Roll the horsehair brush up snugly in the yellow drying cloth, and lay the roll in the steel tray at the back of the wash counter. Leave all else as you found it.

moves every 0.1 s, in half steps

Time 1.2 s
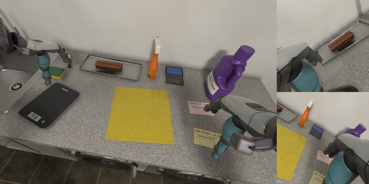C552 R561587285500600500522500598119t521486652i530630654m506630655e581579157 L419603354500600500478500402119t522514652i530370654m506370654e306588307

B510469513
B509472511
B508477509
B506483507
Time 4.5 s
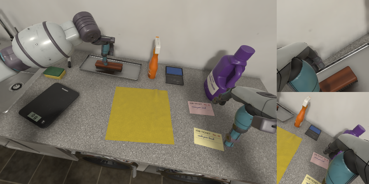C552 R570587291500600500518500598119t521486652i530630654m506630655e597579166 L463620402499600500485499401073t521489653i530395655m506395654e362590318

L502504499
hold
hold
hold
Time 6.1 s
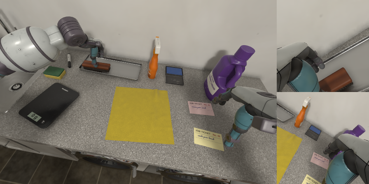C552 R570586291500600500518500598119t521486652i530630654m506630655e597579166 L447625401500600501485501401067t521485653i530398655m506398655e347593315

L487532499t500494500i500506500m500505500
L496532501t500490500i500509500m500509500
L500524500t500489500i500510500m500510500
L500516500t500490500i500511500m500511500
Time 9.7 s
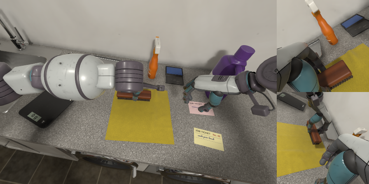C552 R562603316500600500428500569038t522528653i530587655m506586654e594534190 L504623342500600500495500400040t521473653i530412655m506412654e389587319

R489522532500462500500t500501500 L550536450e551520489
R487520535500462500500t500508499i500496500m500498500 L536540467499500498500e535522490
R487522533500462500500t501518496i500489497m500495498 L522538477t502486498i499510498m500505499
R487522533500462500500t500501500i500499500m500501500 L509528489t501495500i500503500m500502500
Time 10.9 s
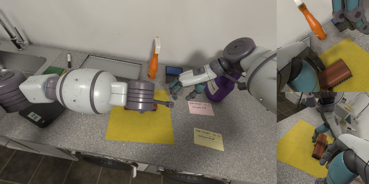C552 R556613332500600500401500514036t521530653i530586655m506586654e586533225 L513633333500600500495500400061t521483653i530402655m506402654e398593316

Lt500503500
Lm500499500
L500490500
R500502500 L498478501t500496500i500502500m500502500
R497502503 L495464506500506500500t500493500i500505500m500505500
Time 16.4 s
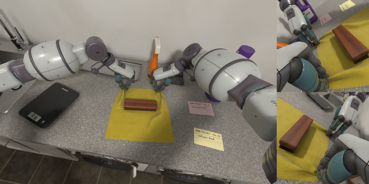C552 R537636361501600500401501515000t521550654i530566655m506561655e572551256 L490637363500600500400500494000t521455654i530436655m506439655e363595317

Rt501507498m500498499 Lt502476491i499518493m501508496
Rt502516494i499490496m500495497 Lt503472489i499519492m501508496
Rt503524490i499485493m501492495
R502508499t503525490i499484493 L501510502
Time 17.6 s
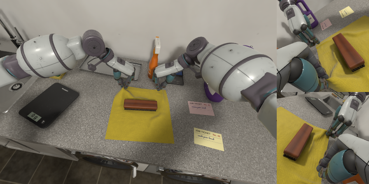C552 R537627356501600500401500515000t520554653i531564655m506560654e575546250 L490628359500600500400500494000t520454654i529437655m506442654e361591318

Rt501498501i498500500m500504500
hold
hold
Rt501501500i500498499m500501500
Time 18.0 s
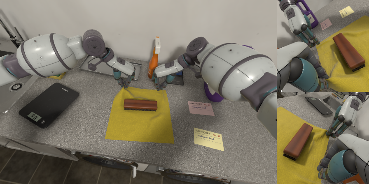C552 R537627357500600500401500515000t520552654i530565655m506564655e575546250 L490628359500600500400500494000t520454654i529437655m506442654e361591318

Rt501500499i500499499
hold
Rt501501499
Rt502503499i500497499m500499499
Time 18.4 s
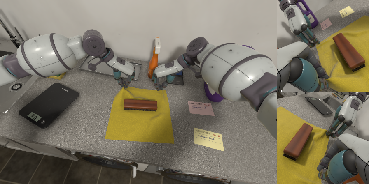C552 R537628357500600500401500515000t520552653i530565655m506564654e575546250 L490628359500600500400500494000t520454654i529437655m506442654e361591318

hold
Rt502501500i500499500m500501500
R501502502t501490501i500510501m500509501
R502506506t501482501i501520501m500523503
R503512510t501477500i500519500m500517500
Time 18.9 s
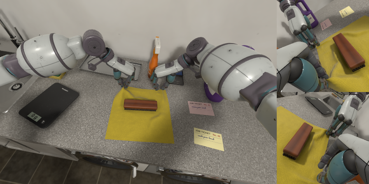C552 R537628357500600500401500515019t521539654i531579656m506579656e575546251 L490628359500600500400500494000t520454654i529437655m506442654e361591318

R503514512i500514499m500514499
R503516512t500492500i499506499
R501516510t500498500
R502518508
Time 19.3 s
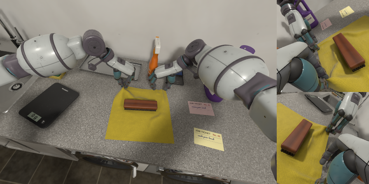C552 R538632360500600500401500515040t521528653i530588655m506588654e573549253 L490628359500600500400500494000t520454654i529437655m506442654e361591318

R502518506
R501518504
R501518502
R500518500
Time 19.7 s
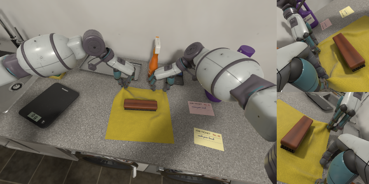C552 R538636360500600500401500515040t521528653i530588655m506588654e573551255 L490628359500600500400500494000t520454654i529437655m506442654e361591318

R500516500
R500512500
hold
Ri500501500
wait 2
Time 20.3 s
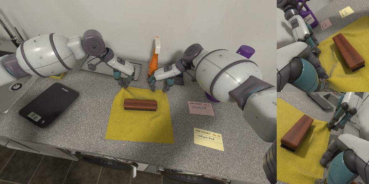C552 R538637360500600500401500515040t521528653i530588654m506588654e573551255 L490628359500600500400500494000t520454654i529437655m506442654e361591318

hold
R500508500t500504500i500498500m500497500
R498508501t500505500i500497500m500495500
R496508501i500497500m500495500
R496508501t500504500i500497500m500495500
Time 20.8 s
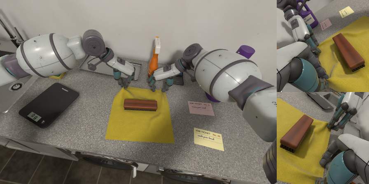C552 R537637360500600500401500515032t521531653i530585654m506583654e573551255 L490628359500600500400500494000t520454654i529437655m506442654e361591318

R494508500t500504500i500497500m500495500
R492508500t500504500i500497500m500495500
R492508500t500504500i500497501m500495500
R490508501t500505500i500497501m500495500
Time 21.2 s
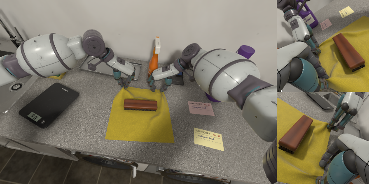C552 R536637360501600500401501515023t521535653i529580654m506577654e572551255 L490628359500600500400500494000t520454654i529437655m506442654e361591318

R490510503t501505500i500497501m500495500
R490510503t501505500i500496500m500495500
R492510500t500505500i500496500m500495500
R494510500t500505500i500496500m500495500
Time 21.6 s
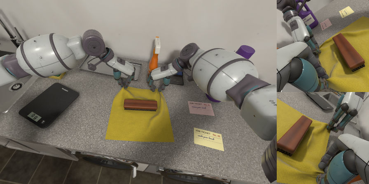C552 R534636361501600500401501515013t521539653i529574654m506571655e572551256 L490628359500600500400500494000t520454654i529437655m506442654e361591318

R494510502t500506500i500496501m500495500
R494510502t500506500i500496501m500495500
Rt500506500i500495500m500495500
R500510500t500506500i500494500m500495500
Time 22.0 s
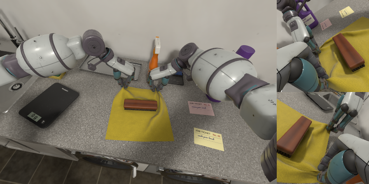C552 R533636361501600500401501515001t521545654i529568655m506565655e572551256 L490628359500600500400500494000t520454654i529437655m506442654e361591318

Rt500506500i501494500m500495500
Rt500507499i501494499
Rt501508498i500494498m500497499
Rt502517494i499488495m501495497
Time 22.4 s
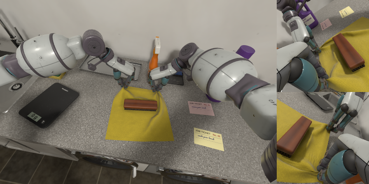C552 R533636361501600500401501515000t521548654i530566656m506560654e572551256 L490628359500600500400500494000t520454654i529437655m506442654e361591318

Rt503525491i498482493m501493496
Rt503527489i498480492m501494496
hold
R502508499
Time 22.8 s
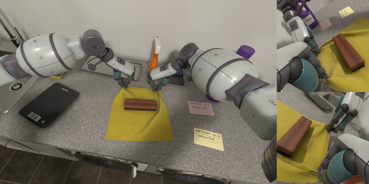C552 R533636361500600500401500515000t519549654i526565655m507557652e572551256 L490628359500600500400500494000t520454654i529437655m506442654e361591318

R501500498m500496498
R500490494
R501472487
R499456484
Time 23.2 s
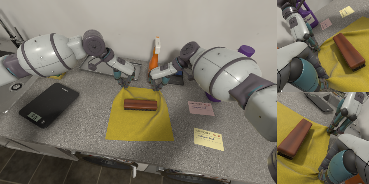C552 R533633359501600500401500515000t519549654i525565655m506557653e573549254 L490629359500600500400500494000t520454654i529437655m506442654e361591318

R499456484
R499472488
R501488496
R500498500
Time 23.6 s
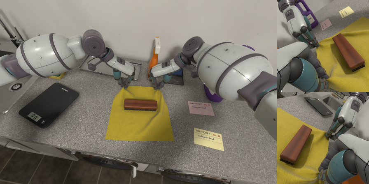C552 R533627357501600500401501515000t519549654i525565655m506557653e575546251 L490628359500600500400500494000t520454654i529437655m506442654e361591318

hold
hold
hold
hold
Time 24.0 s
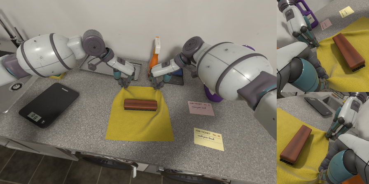C552 R533627357500600500401500515000t519549654i525565655m506557653e575546251 L490628359500600500400500494000t520454654i529437655m506442654e361591318

hold
hold
hold
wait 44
R501496489506500500500e511488480 L499496490506500500500
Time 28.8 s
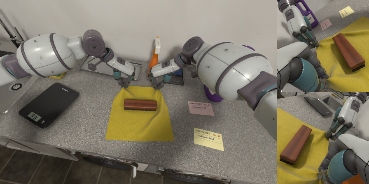C552 R533627357500600500401500515000t519549654i525565655m506557653e575546251 L490629359500600500400500494000t520454654i529437655m506442654e361591318

R500490477513500501500e525486457 L499490475513500501500
R500478456523500500500 L497480455523500500500
R497474440531500499500 L496474437533500499500
R500472434539500499500 L496474430539500497500
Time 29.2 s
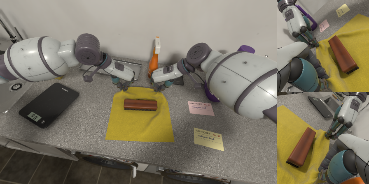C552 R533623348501598519401498515000t519549654i525565655m506557653e583543237 L490624350501598519400502494000t520454654i529437655m506442654e355589318

R497480432543500498500 L498482430541500498500
R497492440546500499500 L497494440543500498500
R498504449546498499500 L498504449545500497500e484504494
R499516452546498499500 L497514455545500497500e490514493
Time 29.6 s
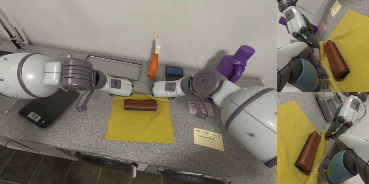C552 R532622337503587550401495513000t519549653i525566655m506557653e594549210 L489623339502587550400505495000t520454654i529437655m506442653e349588317

R497520453546500499500 L498518457546500499500
R497524455544500500500 L498526459544500500500
R499524461539498499500 L500524463541500498500
R500522471529498500500 L499522473530500497500
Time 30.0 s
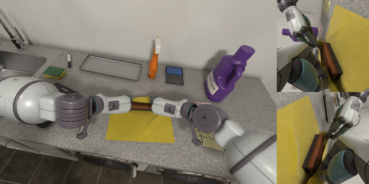C552 R532626329503568574401493511000t519549653i525566655m506557653e598559191 L489627331504568573400508498000t520454654i529437655m506442653e350596315

R499516484519500501500t505525490i503480492 L497516484520500498500t504474490i500518492m500505497
R500510494510500499500t504515494i504488496m500503500 Lt503483494i501509496m500497499
R501504498t503494499i503506499m499521504 L498504499504500501500t502502498i501491500m500487500
R504500499t502485500i503513499m499523502 L498500499t501515500i501479500m500475502
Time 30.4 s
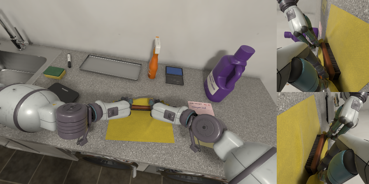C552 R532627328504563578401492511001t521547653i529567655m506570655e599562185 L489628330504563578400508498000t521454652i530433655m506433653e350599314

R505500496t501480500i501520500m500516500 L495502497t501519500i500479500m500478501
R507500494i501517500m500512499 L493500496i500481499m500485501
R506500492t500493500i501508500 L491500492t500505500i500494499
R505496488 L493496490i500499500
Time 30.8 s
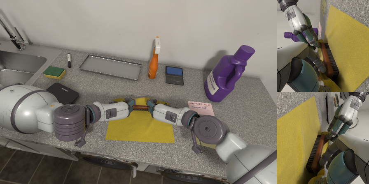C552 R533627327504563578401492511036t521529653i530586655m505586654e599563184 L487628328504563578400508498037t522471653i530412654m506414654e349600314

R506490484 L494492485498500501500e499490502
R511484474494500500500 L491484476494500500500i500501500e497484505
R512482463486500502500 L488480464488500501500i500501500
R510484455473500501500 L490482457473500501500
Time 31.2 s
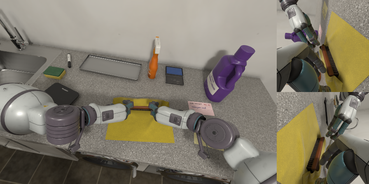C552 R535624320503568573401492512036t521529653i530586655m505586654e599564178 L485625322504568574400508498036t522470653i530414654m506414655e348597314

R508488454459500502500 L494486456459500503500
R506494457449500502500 L498494457449500502500
R506498457442500502500 L502500456443500504500e506486505
R507504452440500503500 L501506454441500505500e503494503
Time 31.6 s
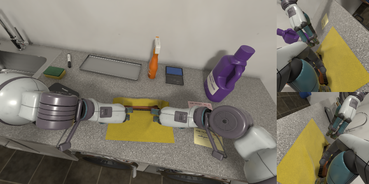C552 R536623309502590544401495513036t521529653i530586655m505586654e599561179 L485624311502590544400504496036t522470653i530414655m506414655e348594315

R510508447440500503500 L500508450443500504500e502506499
R510518441444500502500 L497518445444500502500e496522493
R509524443450498500500 L497524445449502502500
R506524455461498501500 L495524456461502503500
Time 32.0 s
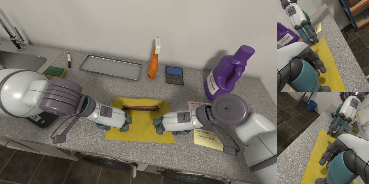C552 R538628295500600509401499513036t521529653i530586655m505586654e598558186 L484629298500600508400501496036t522470653i530414655m506414655e348598314

R506516471473500501500 L496516472475502501500
R504508484485500500500 L498508486487500499500
hold
L501500498498500501500
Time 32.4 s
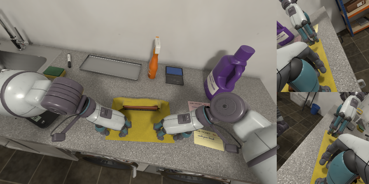C552 R539629292500600500401500513036t521529653i530586655m505586654e598557188 L483630295500600500400500496036t522470653i530414655m506414655e348600313

hold
hold
hold
hold
R499506502t500498500i500502500m500502500 L498506501
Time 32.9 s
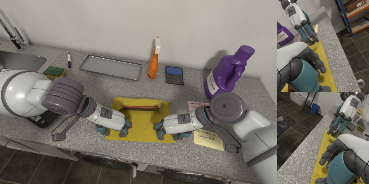C552 R539629292500600500401500513036t521529653i530586655m505586654e598557188 L484630295500600500400500496036t522470653i530414655m506414655e348600313

R499514502500498500500 L498514501500498500500
R499524504 L496524501
R499530504500498500500 L496530499500498500500
R499530504500498500500 L498528499
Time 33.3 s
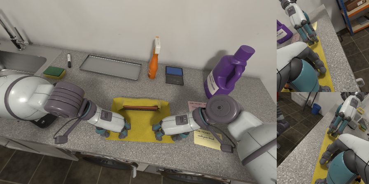C552 R539635293500600500401500512040t521528653i530588655m505588655e598557190 L483636295500600500400500494036t522470653i530414655m506414655e347603312

R499524502500498500500e502510506 L498524501500498500500
R500516500e501510502 L498518501
R500512500t500502500i500498500m500498500 L500512500t500499500i500501500m500502500
R500512500t500505500i500495500m500495500 Lt500496500i500504500m500505500
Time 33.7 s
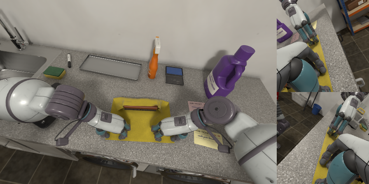C552 R538636293500600500401500511038t521528653i530586654m505587654e598558191 L483637295500600500400500494035t521470653i530414654m506415655e346605311

R498510501 L502512501m500505500
R498510501t500505500i500495500m500495500 L505512503t501495500i500505500m500505500
R498512501t500504500i500495500m500495500 L507512502t500495500i500505500m500505500
R498512501t500504500i500495500m500495500 L507512502t500495500i500505500m500505500
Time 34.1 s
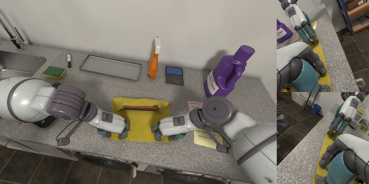C552 R537636293500600500401500511027t521534653i530582655m505580655e598558192 L484637295500600500400500494026t521467653i530418655m506421655e347605312

R496512501t500504500i500495500m500495500 L507512502t500495500i500505500m500505500
R494512502t500504500i500495500m500495500 L509512502t500495500i500505500m500505500
R494512502t500504500i500495500m500495500 L509514504t501494500i500506500m500505500
R494512502t500505500i500495500m500495500 L509514504t501494500i500506500m500505500
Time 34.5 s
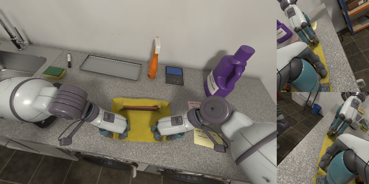C552 R535636293500600500401500511017t521537653i530575654m505574655e598557193 L485637295500600500400500494017t521464654i530424655m506428655e349605312

R494512502t501505500i500495500m500495500 L509514504t501492500i500506500m500506500
R494512502t501506500i500496500m500495500 L509514502t500492500i500506500m500506500
R496512501t501506500i500496500m500495500 L507514502t500491499i500506500m500506500
R496512501t500507500i500496501m500494500 L507514502t501489499i500507500m500506500
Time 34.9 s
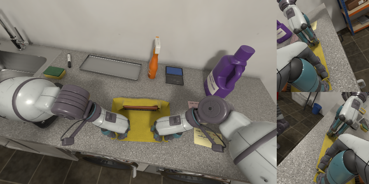C552 R534636293501600500401501511008t521540654i530570655m505568655e598557193 L486637295500600500400500494004t521457654i530431655m506435655e350605312

Rt500508499i500495500m500494500 L505514503t501490499i500508500m500506500
Rt500508499i500494500m500494500 L503514503t500492499i500507499
Rt501507500i500495500 Lt500492499i500502499
R502512501i500499500 Lt501488497i500509497m500504498
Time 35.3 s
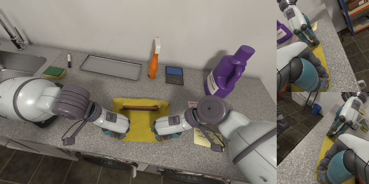C552 R533636294500600500401500511000t521546654i530566656m505562655e598557194 L487637295500600500400500494000t521453655i530434656m506438656e351605312

Rt501508498i500494498m501496499 Lt502479492i499515494m501507496
Rt502518494i500486495m501494497 Lt503472489i499520492m501509495
Rt503527490i499481493m501491495 Li499520492
Rt503529489i498481492
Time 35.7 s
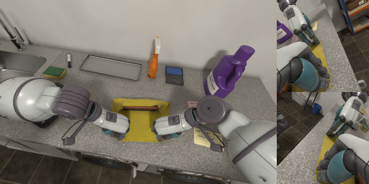C552 R533636294501600500401501511000t521547654i530564655m506561655e598557194 L487637295500600500400500494000t522452654i534437655m505440655e351605312

Ri498481492
hold
Li494516493
R504506505 L501506504
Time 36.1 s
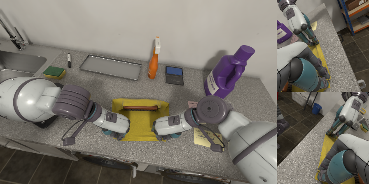C552 R533636293501600500401501511000t520547654i525565655m505561654e598557194 L487637295500600500400500494000t520451654i531437655m505440655e351605313

R504496507 L502498508
R503478512 L502480514i499518492e497480505
R500462515 L500462515
R498452515 L498452515
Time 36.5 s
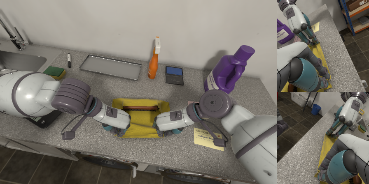C552 R534631296500600500401500511000t520547654i525565655m505561654e598555195 L487632298500600500400500494000t521451654i534438655m505439655e351602314

R500454515 L500456515
R501464512 L501466512i494516493
R501480510 L500478508
R501492504 L499490504
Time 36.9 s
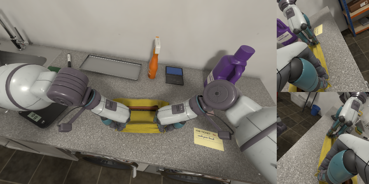C552 R534624298500600500401500511000t520547654i525565655m505560654e597553196 L487625300500600500400500494000t518451654i528436655m505438655e351598315

Li500518492
R500500500
hold
Li496517493
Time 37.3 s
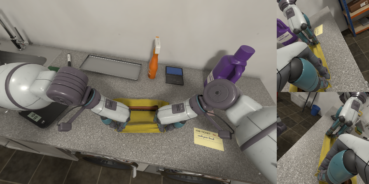C552 R534624298500600500401500511000t520547654i525565655m505561654e597552196 L487625300500600500400500494000t521451654i534437655m505438655e351597315

hold
R500498506 L502496506
R501490518 L501488516
R501476539498500501500 L500476537498500501500
